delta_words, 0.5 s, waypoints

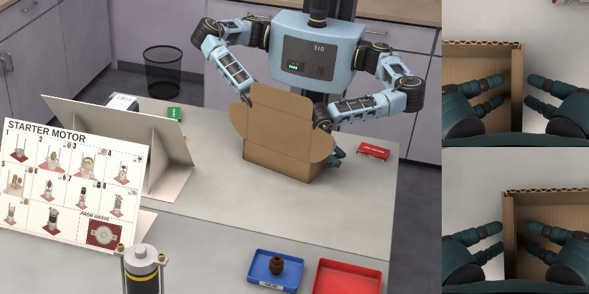R 170 1104 1672, 19 93 31, 84 1 -54, 30, tips 19 -24 108, 19 22 109, -19 22 109, -19 -23 109. L 361 1106 1551, 21 94 29, 85 -2 -53, 29, tips 19 23 108, 19 -22 108, -19 -25 109, -19 21 107. Base. Camera 1124, 2 56 83, 100 -3 0

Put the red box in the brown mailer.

R left 1 up 2 away 1 open 1t500500501i500501500m500501500r500500500 L up 2 away 1 tipaway 0 open 1t500500500i500500501m500502500r500501501 B500500500
